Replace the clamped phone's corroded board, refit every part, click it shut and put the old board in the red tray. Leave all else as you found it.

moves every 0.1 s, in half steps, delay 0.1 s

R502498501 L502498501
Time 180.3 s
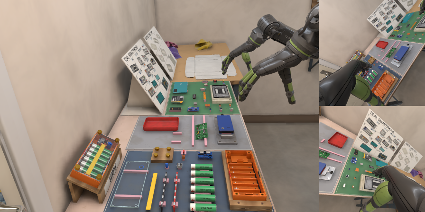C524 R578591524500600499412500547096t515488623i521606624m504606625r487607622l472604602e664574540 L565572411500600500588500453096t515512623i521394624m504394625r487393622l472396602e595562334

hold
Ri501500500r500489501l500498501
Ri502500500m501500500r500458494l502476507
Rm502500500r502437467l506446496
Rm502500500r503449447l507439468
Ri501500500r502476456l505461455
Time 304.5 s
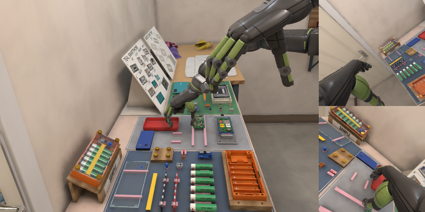C524 R509618468500600499401500512064t515508624i523587625m506587625r490540566l479539559e587556520 L534539354501600500599499488096t515512623i521394624m504394625r487393622l472396602e589528293

R405498480t500499500i500499500m500498500r500500501l500500501
R405498480t500498500r500500501
R418504482r500500501l500500501
R433510487
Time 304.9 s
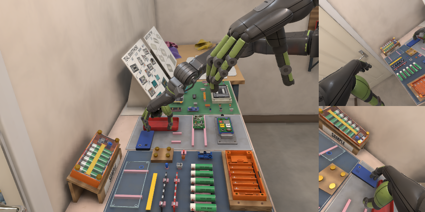C524 R488618463500600498401500512062t515509624i524585625m506586625r490540566l479539560e576558505 L534538354500600500599500488096t515512623i521394624m504394625r487393622l472396602e589528293

R456514492
R480514498
R493510502
hold
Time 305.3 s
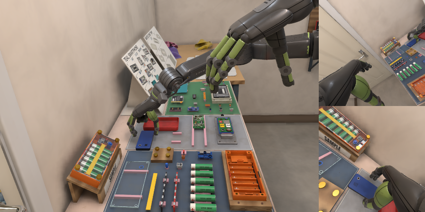C524 R477621461500600499401500512062t515508624i524585625m506586625r490540567l478539560e570561493 L534538353501600500599499488096t515512623i521394624m504394625r487393622l472396602e589528293

hold
hold
hold
hold
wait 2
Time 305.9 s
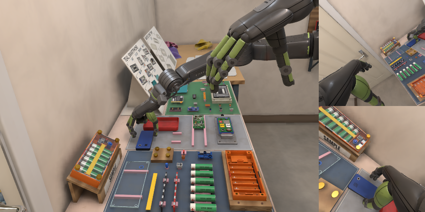C524 R477622461499600499401500512062t515508624i524585625m506586625r490540567l478539560e570561493 L534538353501600500599500488096t515512623i521394624m504394625r487393622l472396602e589528293

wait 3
R504508501
R504520501
R502522501
R500516500
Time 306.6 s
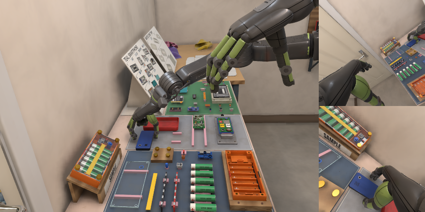C524 R477625461500600499401500512062t515508624i524585625m506586625r490540567l478539560e570562492 L534538353500600500599500488096t515512623i521394624m504394625r487393622l472396602e589528293

R502510501
hold
R504498501500502500500
hold
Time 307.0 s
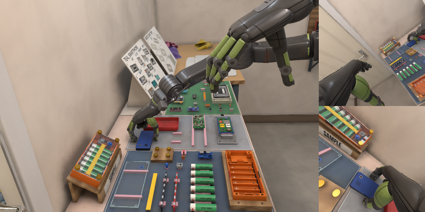C524 R477627461499600499401500513062t515508624i524585625m506586625r490540567l478539560e570564491 L534538353500600500599500488096t515512623i521394624m504394625r487393622l472396602e589528293

R504498501500500500500
Rm500499500
Rt500506500i500494500m500494500
Rt500512500i500488500m500488500
Rt500512500i500488500m500488500
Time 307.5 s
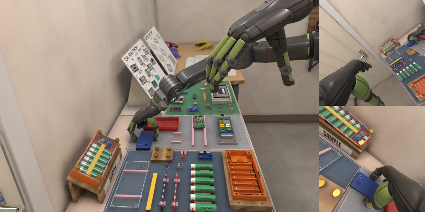C524 R477627461499600499401500513057t515511624i524582626m506583625r490540567l478539560e570564492 L534538353500600500599500488096t515512623i521394624m504394625r487393622l472396602e589528293

Rt500503500i500499500m500499500r500500499l501500499
Rt501513498i499497499m500497498r500500497l501500498
Rt502523495i499493498m500493497l501500497
Rt502525495i499489498m500489497r500500497
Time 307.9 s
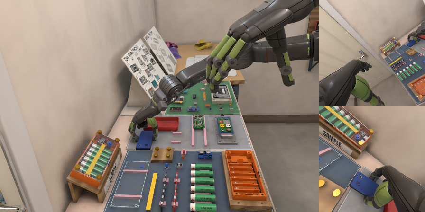C524 R477627461499600499401500513048t515516624i523579625m506579625r490540565l479539559e570564492 L534538353500600500599500488096t515512623i521394624m504394625r487393622l472396602e589528293

Rt502525495i499485498m499486497r500500497l501500497
Rr500500497
Rt502525494r500500497l500500498
Rr500500497l500500498
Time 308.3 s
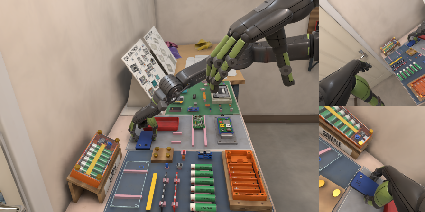C524 R477627461499600499401500513046t515517624i523578625m506578625r490540561l479539555e570564492 L534538353501600500599500488096t515512623i521394624m504394625r487393622l472396602e589528293

R502494501
R502476501m500487497r500501497l500501498
R506456502
R520450504
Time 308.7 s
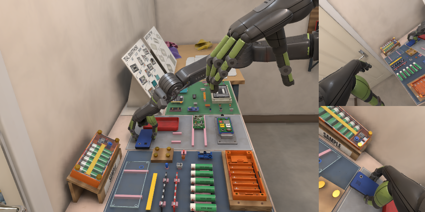C524 R477622461500600499401500513046t515517624i523578625m506578625r491541558l479540553e570561493 L534538353501600500599499488096t515512623i521394624m504394625r487393622l472396602e589528293

R537454508t501526494r499501499l500501499
R570472512
R598490514
R610498518r500501499l500501499
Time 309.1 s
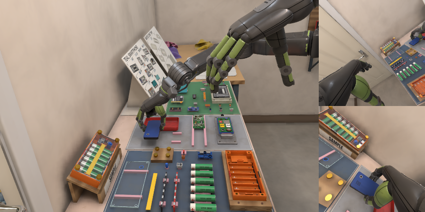C524 R491616462499600499401499513046t515517624i523578625m506578625r490541557l478541552e577556507 L534538353501600500599499488096t515512623i521394624m504394625r487393622l472396602e589528293

R610498516
R611500514
R610500516
R610498516499498497500
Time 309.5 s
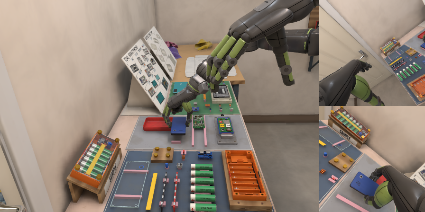C524 R515616466499600499401499513046t514517624i523578625m506578625r490542556l478542551e589555522 L534538354501600500599499488096t515512623i521394624m504394625r487393622l472396602e589528293

R610498516
R610498516
R609500514
R601500513
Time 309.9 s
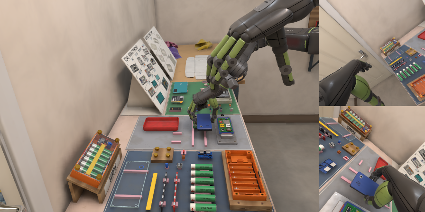C524 R539616469499600499401499512046t514517624i523578625m506578625r490542556l478542551e603556533 L534538354501600500599499488096t515512623i521394624m504394625r487393622l472396602e589528293

R589502511
R560508509
R532512504
R515508500
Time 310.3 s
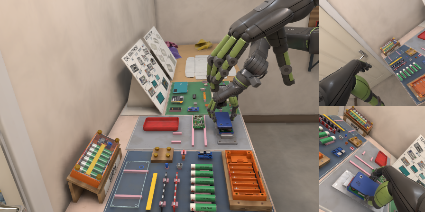C524 R552617471499600499401499512046t514517624i523578625m506578625r490542556l478542551e611557537 L534538354500600500599500488096t515512623i521394624m504394625r487393622l472396602e589528293

R504502499
hold
hold
hold
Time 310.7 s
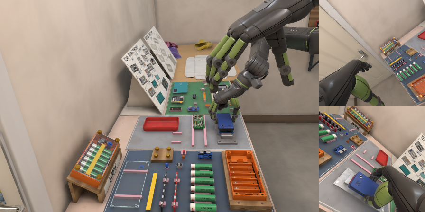C524 R553618471500600499401500512046t514517624i523578625m506578625r490542556l478542551e612557537 L534538354501600500599499488096t515512623i521394624m504394625r487393622l472396602e589528293

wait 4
R500500500
hold
hold
hold
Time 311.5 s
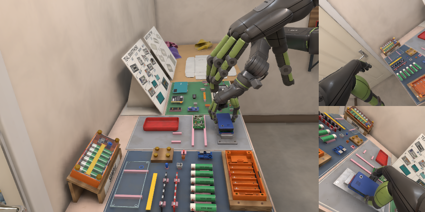C524 R552619471500600499401500512046t514517624i523578625m506578625r490542556l478542551e611557537 L534538354500600500599500488096t515512623i521394624m504394625r487393622l472396602e589528293

R503500497499502502500
R505504497
R504506499500502500500
R502504501
R502504501
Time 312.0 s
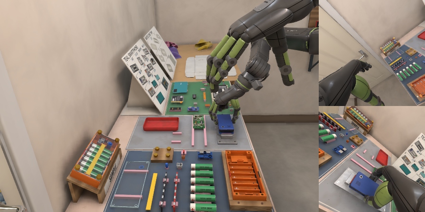C524 R553620471499600499401499514046t514517624i523578625m506578625r490542556l478542551e611558537 L534538354500600500599500488096t515512623i521394624m504394625r487393622l472396602e589528293

R502504501
R502504501
R503504499
Rt503526494r500501499
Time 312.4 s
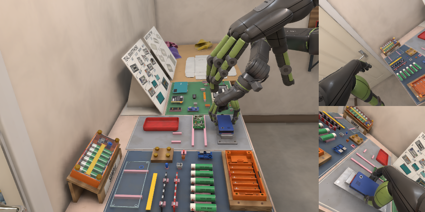C524 R553621471499600499401499514046t514517624i523578625m506578625r490542556l478542551e611559537 L534538354500600500599500488096t515512623i521394624m504394625r487393622l472396602e589528293

hold
hold
R502498501
hold
hold
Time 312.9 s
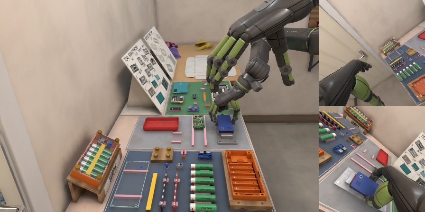C524 R553620471499600499401499514046t515517624i523578625m506578625r490543555l478542551e611558537 L534538354501600500599499488096t515512623i521394624m504394625r487393622l472396602e589528293

hold
R502498501
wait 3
Rt502519497i499490499m500491498
Rt500505500i500497500m500497500
Rt500499500i500501500m500501500
Rt500497500i500503500m500503500
Rt500494500i500506500m500506500r500500501
Rt500494500i500506500m500506500r500499502l500500503
Rt500497500i500503500m500502500r500498506l501498505
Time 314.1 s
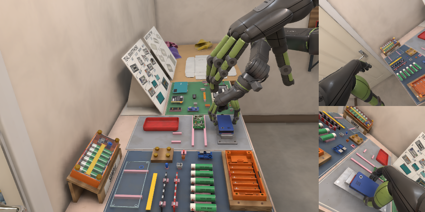C524 R553620471499600499401499514056t515511625i524582626m506582625r490543556l478542551e611558537 L534538354501600500599499488096t515512623i521394624m504394625r487393622l472396602e589528293

Rr500499504l500499503
Ri500499500r500499506l501498505
Rr500499505
Rt500501500r500499505
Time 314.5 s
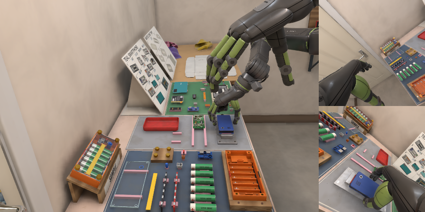C524 R553621471499600499401499514059t515510624i524584626m506583625r490540563l479539558e611558537 L534538354500600500599500488096t515512623i521394624m504394625r487393622l472396602e589528293

R503492499r500500502l500500502
R503486499r500500501
R502478501
R502474501
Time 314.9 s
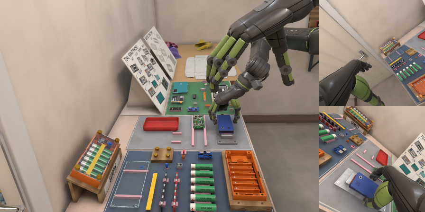C524 R553619471499600499401499514059t515510624i524584626m506583625r490540566l479539559e611558537 L534538354500600500599500488096t515512623i521394624m504394625r487393622l472396602e589528293

R500482500
hold
R502498501
hold
hold
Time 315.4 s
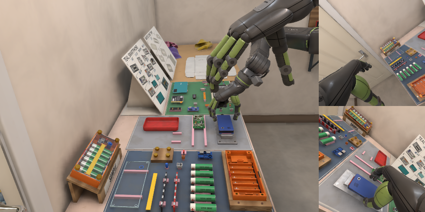C524 R553616471499600499401499514058t515510624i524584626m506583625r490540566l479539560e611557537 L534538354500600500599500488096t515512623i521394624m504394625r487393622l472396602e589528293

hold
Rt507503501i500504500m500501500
Rt533521498i501521496m500512501r500499508l500500501
Rt552544484i502541487m499539497r498512538l499501519
Rt547564466i503549476m498558485r494557553l491525542
Rt515571455i502537476m498550481r492600524l483569534
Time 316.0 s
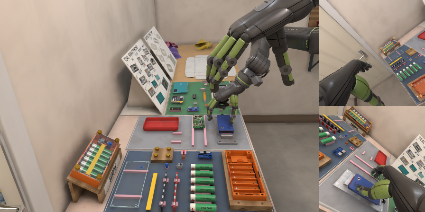C524 R553616471499600499401499514058t567550611i526623614m506621623r488552605l478541581e611557537 L534538354500600500599500488096t515512623i521394624m504394625r487393622l472396602e589528293

Rt490554462m499527483r494591494l483577509
Rt483529481i500508492m499510491r498542486l487553488
Rt491507496i498498503m500504495r500510493
Rt496493506i493477519m499479514r501489508l497504496
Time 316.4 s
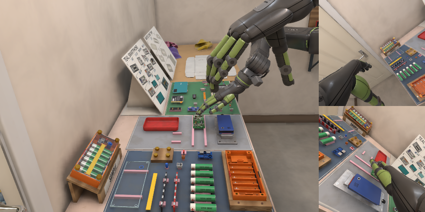C524 R553616471499600499401499514029t559602575i526642598m504649606r483637605l460617591e611557537 L534538354500600500599500488096t515512623i521394624m504394625r487393622l472396602e589528293

Rt493478512i490445530m499430517r503450515l502478511
Rt483465511i493419522m501401485r506411491l512438506
Rt471457501i497433508m503422455r506418460l518425477
Rt473464494i500462498m503464456r504455448l514448458
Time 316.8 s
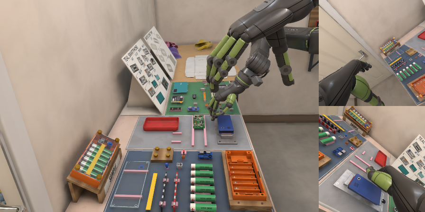C524 R553616471499600499401499514000t542569587i516565628m505551599r488551600l469556596e611557537 L534538354500600500599500488096t515512623i521394624m504394625r487393622l472396602e589528293

Rt481477496i501483496r502489467
Rt492490497m500498493
Rt496495498m500500496r500500496l501500496
R502502501t497497498m500500497
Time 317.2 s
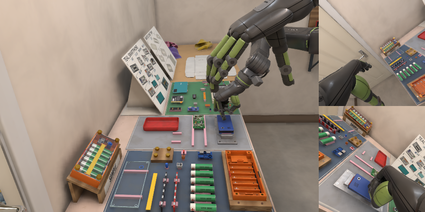C524 R553616471499600499401499514000t523546582i517548625m506543576r490540567l477539561e611557537 L534538354500600500599500488096t515512623i521394624m504394625r487393622l472396602e589528293

R499506502500498500500i500499500
R499508504i500499500
R501508503i500499500
R504510501
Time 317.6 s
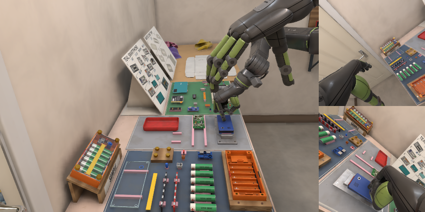C524 R552618471499600499401500513000t521544581i517548624m506544575r490540566l478539560e612557537 L534538354500600500599500488096t515512623i521394624m504394625r487393622l472396602e589528293

R502510501
R502512501i500501500
R504516499
R506520500
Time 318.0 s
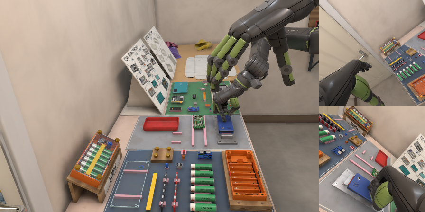C524 R552618471498600499401498513000t521544580i518544623m506544575r490540566l478539560e612558537 L534538354500600500599500488096t515512623i521394624m504394625r487393622l472396602e589528293

R506524500i499503501
R506528500
R508532501i499505502
R509536499i499505502
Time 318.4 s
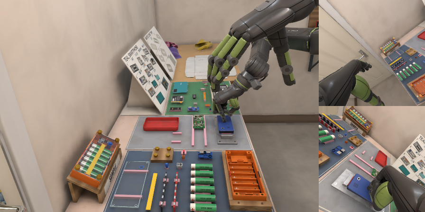C524 R551619471497600498401497513000t521543581i518543623m506544575r490540566l478539560e612558537 L534538354500600500599500488096t515512623i521394624m504394625r487393622l472396602e589528293

R509542499i499506502
R500500500500500500500i499508503
hold
Ri499507502
